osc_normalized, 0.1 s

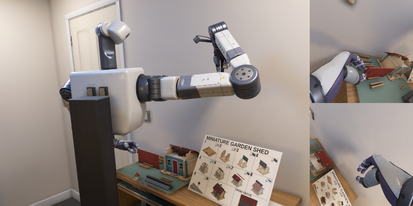R 363 -424 589, 0 0 -100, 100 0 0, 14, tips 15 32 124, 23 61 126, 6 61 125, -10 40 66, -21 39 59. L 561 172 86, -37 -84 -40, -91 41 1, 13, tips 14 -33 124, 23 -61 125, 6 -61 125, -10 -40 66, -22 -39 60. Base. Camera -943 -630 668, 91 39 -15, 38 -92 -7

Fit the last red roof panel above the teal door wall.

[0.000, 0.000, 0.000, 0.000, 0.000, 0.000, 0.70, 0.000, 0.000, 0.000, 0.000, 0.000, 0.000, 0.000, 0.000, 0.000, 0.000, 0.000, 0.000, 0.000, 0.000, 0.000, -0.015, -0.039, -0.019, 0.000, 0.000, 0.000, 0.73, 0.000, 0.000, 0.000, 0.000, 0.000, 0.000, 0.000, 0.000, 0.000, 0.000, 0.000, 0.000, 0.000, 0.000, 0.000, 0.000, 0.000, 0.000]
